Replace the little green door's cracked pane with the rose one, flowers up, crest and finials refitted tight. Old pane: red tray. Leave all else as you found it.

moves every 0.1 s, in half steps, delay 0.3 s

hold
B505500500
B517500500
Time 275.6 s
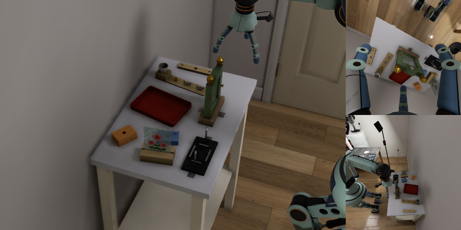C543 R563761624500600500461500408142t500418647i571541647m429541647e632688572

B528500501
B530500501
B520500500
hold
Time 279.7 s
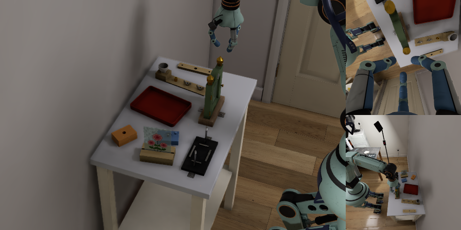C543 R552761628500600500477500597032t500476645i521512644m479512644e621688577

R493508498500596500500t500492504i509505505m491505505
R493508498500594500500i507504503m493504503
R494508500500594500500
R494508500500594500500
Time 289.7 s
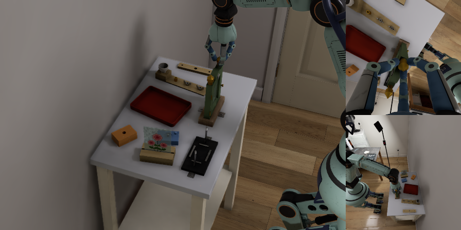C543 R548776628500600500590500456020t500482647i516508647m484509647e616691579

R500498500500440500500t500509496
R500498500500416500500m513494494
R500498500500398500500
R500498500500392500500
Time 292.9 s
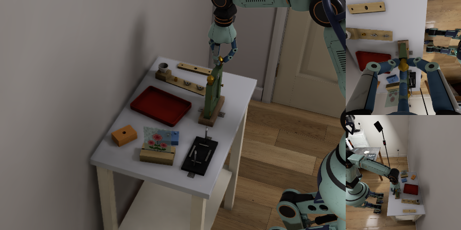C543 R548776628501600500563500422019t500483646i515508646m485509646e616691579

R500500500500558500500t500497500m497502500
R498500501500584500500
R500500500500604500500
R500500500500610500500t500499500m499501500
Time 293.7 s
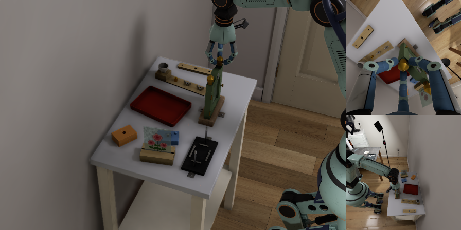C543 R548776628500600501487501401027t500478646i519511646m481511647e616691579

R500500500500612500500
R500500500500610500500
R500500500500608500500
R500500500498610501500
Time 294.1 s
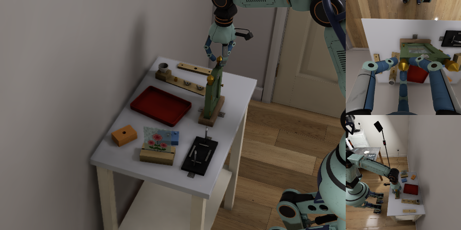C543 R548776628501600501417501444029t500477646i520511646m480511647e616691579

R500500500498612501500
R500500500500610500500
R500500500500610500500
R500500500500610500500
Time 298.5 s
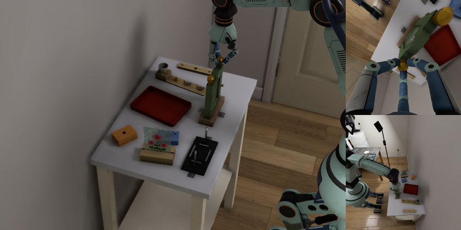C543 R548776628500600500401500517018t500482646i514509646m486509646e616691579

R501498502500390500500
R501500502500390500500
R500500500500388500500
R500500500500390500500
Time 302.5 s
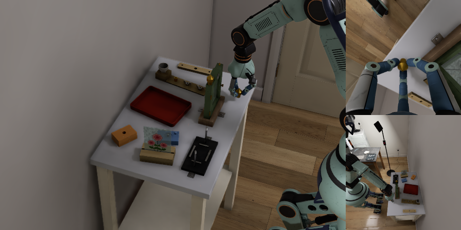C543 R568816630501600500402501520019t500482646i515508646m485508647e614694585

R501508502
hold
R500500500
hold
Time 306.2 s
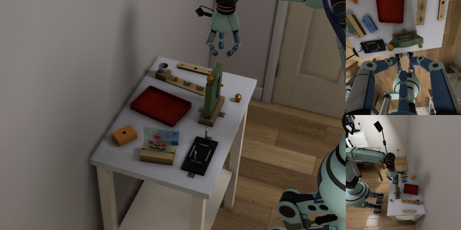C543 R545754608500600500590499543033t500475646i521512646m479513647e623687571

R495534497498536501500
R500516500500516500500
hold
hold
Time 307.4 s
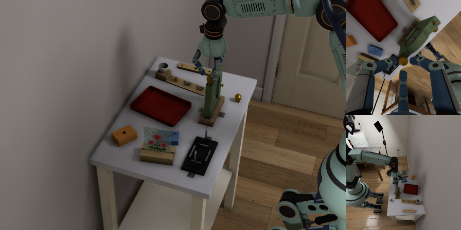C543 R538771602501600501598500481033t500475646i521512646m479513647e617689572

Rt500505500i497498500m505497500
R500502500t500505500i496498500m504498500
Rt500505500m504498500
Rt500499500i496498500m499500500
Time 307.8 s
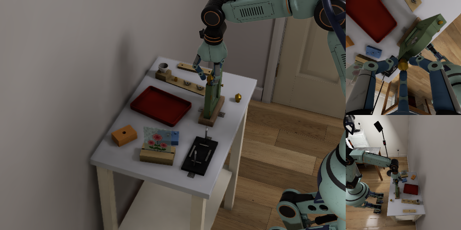C543 R538776602501600501598500481027t500479646i519511646m482511646e616690572

hold
R500500500500496500500t500505498i497498498m505496497
R500500500498474501500t500509497i493496496m510494495
R500500500498446501500m509495496
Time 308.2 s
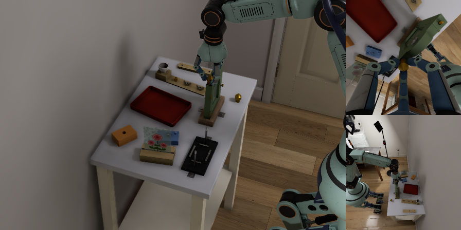C543 R538776602500600501598500481021t500482647i516509647m484510647e616690572

R500500500500418500500i492495496m510494496
R500500500500404500500i493495496
R500500500500410500500t500507497i492494496m511494495
R500500500500430500500t500509496i491494495m512494494
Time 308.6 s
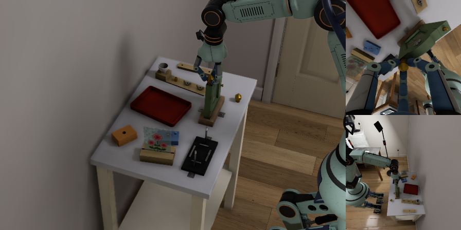C543 R538776602500600500600500501019t500483646i515509646m484509646e616690572

R500500500500460500500t500510496i490493495m513493494
Rt500509496i491494495m512494494
Rt500507497i493495497m510495496
hold
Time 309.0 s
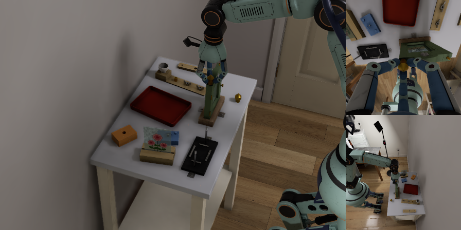C543 R538776602500600500580500561019t500483646i515509646m484509646e616690572

R500500500500496500500
R501500502500472500500
R501500502500446500500
R498500501500418500500
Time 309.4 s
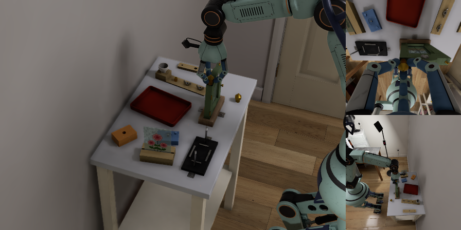C543 R538776602500600500576500565019t500483646i515509646m484509647e616690572

R498500501500400500500t500508497i492495496m512495495
R500500500500392500500m511495495
R501500502500392500500t500509496i491495495m512495494
R501500502500390500500t500510495i489494494m513494493
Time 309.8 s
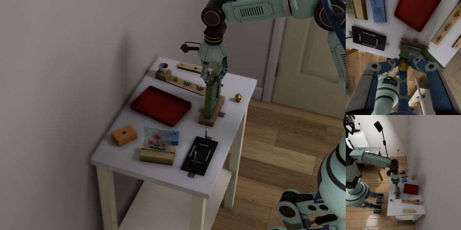C543 R538776602500600500546500589019t500483647i515509646m484509647e616690572

R500500500500390500500t500511495
R500500500500390500500m513493493
R498500501500390500500
R498500501500390500500
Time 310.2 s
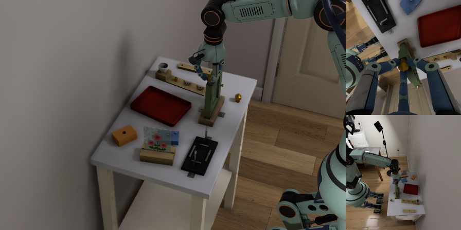C543 R538776602501600500467500594019t500483646i515508646m485509646e616690572

R500500500500392500500
R501500502500390500500
R501500502500390500500
R500500500500390500500
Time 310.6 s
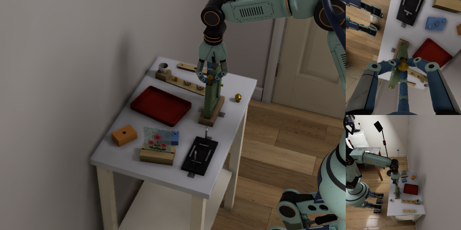C543 R538776602500600500408500539018t500483646i515509646m485510646e616690572

R500500500500390500500
R500500500500390500500
R500500500500390500500
R500500500500390500500
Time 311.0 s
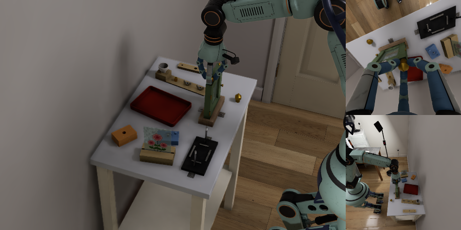C543 R538776602500600500409500459018t500483646i515509646m485510646e616690572

R500500500500390500500
R500500500500392500500
R500500500500390500500
R500500500500390500500
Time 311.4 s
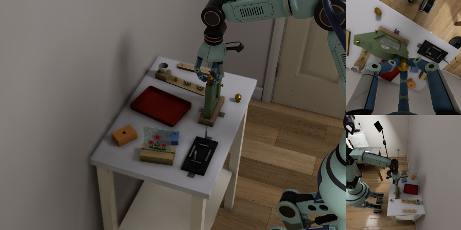C543 R538776602500600500470500405018t500483646i515509646m485510646e616690572

R500500500500394500500
R500500500500410500500
R500500500500432500500t500507497i491496496m510494495
R500500500500462500500t500503499i497499499m504498499
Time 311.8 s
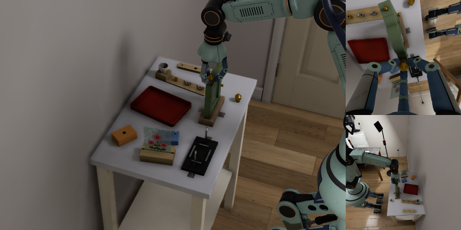C543 R538776602500600500550500413018t500483646i515509646m485510646e616690572

R500500500500492500500t500499500i501500500m499501500
R500500500500528500500t500497500i503501500m498502500
R500500500500560500500t500496500i503502500m497502500
R500500500500586500500
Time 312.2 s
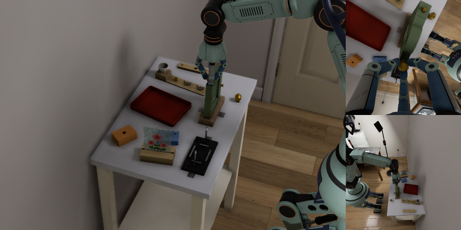C543 R538776602501600500586500449019t500483647i515509646m484510647e616690572

R500500500500602500500t500498500i501501500m498500500
R500500500500610500500i501500500
R500500500500610500500t500499500
R500500500502610499500
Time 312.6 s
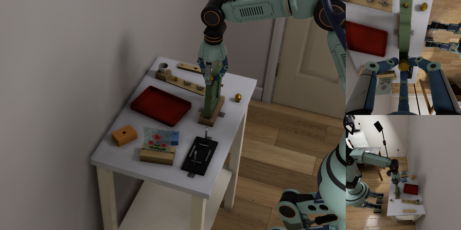C543 R538776602501600500559500420027t500479647i518511646m482512647e616690572

R500500500502610499500i501500500
R500500500500610500500
R500500500500610500500
R500500500500612500500
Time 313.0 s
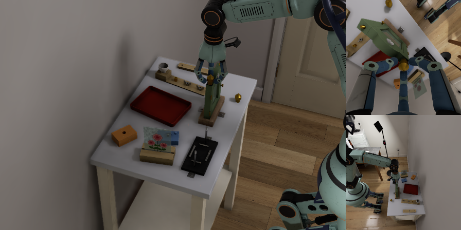C543 R538776602501600500481500402028t500478647i519511646m481512647e616690572

R500500500500612500500
R500500500500610500500
R500500500500610500500
R500500500500610500500
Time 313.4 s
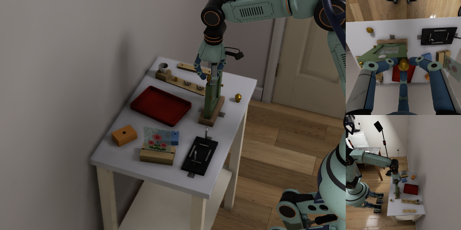C543 R538776602501600500414501448029t500478647i520511646m481512647e616690572

R500500500500612500500
R500500500500610500500
R500500500500610500500
R500500500500610500500
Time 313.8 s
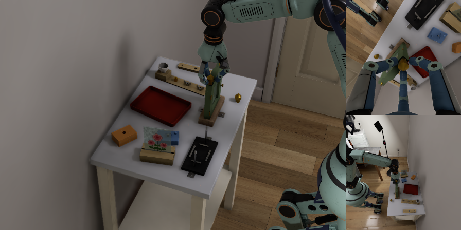C543 R538776602501600500404501529029t500478647i520511646m481512647e616690572

R500500500500610500500
R500500500500612500500
R500500500500612500500
R500500500500610500500
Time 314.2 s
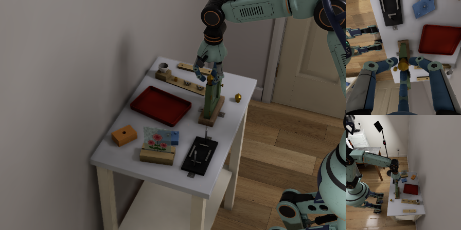C543 R538776602501600500456500590029t500478647i520511646m481512647e616690572

R500500500500612500500
R500500500500610500500
R500500500502610499500
R500500500502610499500
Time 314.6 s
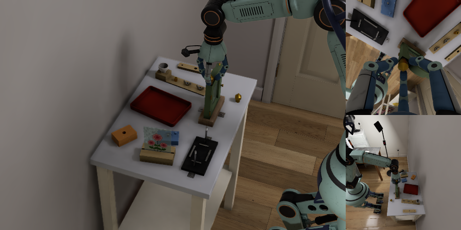C543 R538776602500600500538500592029t500478647i520511646m481512647e616690572

R500500500500606500500t500505500i496498500m505497500
R500500500500594500500
R500500500500574500500t500505500i496498500m505497500
R500500500500540500500t500500499i496498500m501499499
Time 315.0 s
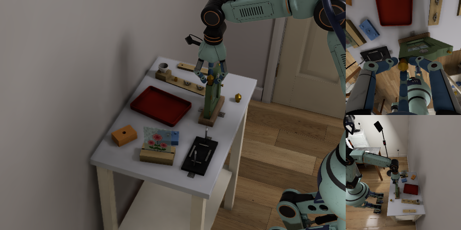C543 R538776602501600500594499534029t500478647i520511646m481512647e616690572

R500500500500512500500t500502499i499500500m502498499
Rt500506498i495498498m507495497
R500500500t500510496i491495495m511492494
R500500500500494500500t500508497m510493495
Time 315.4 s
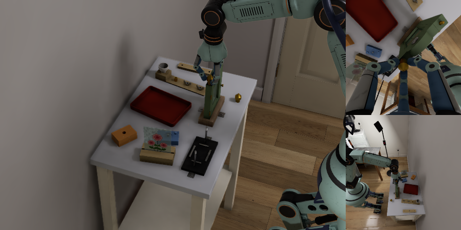C543 R538776602500600500598500481021t500481647i516509647m484510648e616690572

R500500500500470500500i492496496
R500500500500442500500
R500500500500416500500
R500500500500396500500
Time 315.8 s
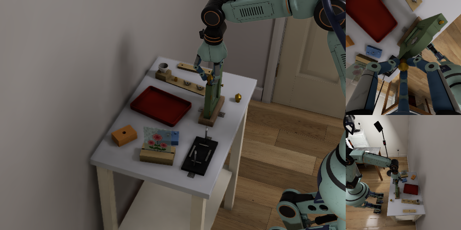C543 R538776602500600500598500482019t500483647i515508646m485510647e616690572

R500500500500390500500t500508496i491495495m511493494
R500500500500388500500t500509496i490494494m512492493
R501500502500390500500t500510496i489494494m514491493
R501498502500390500500
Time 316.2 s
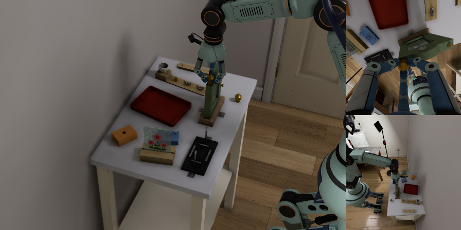C543 R538776602501600500592499539019t500483647i515509646m485510647e616690572

R500498500498390501500
R498500501498390501500m513492493
R500500500500390500500
R500500500500388500500
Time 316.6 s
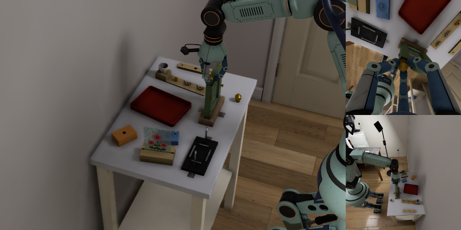C543 R538776602501600500532499595018t500483647i515508646m485509647e616690572

R500500500500390500500
R501500502500390500500
R500500500500390500500
R498500501500390500500
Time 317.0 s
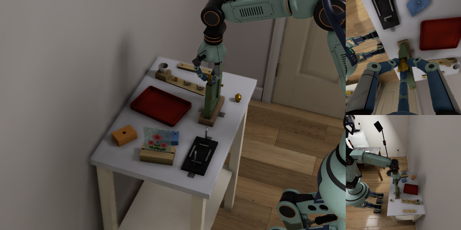C543 R538776602501600500452500588018t500483647i515508646m485509647e616690572

R498500501500390500500
R501500502500390500500
R501500502500392500500
R500500500500390500500
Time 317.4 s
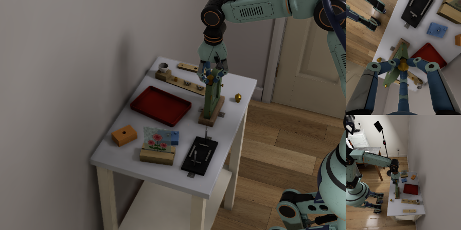C543 R538776602501600500403501523018t500483647i515508646m485509647e616690572

R500500500500388500500
R500500500500388500500
R500500500500388500500
R500500500499388498500
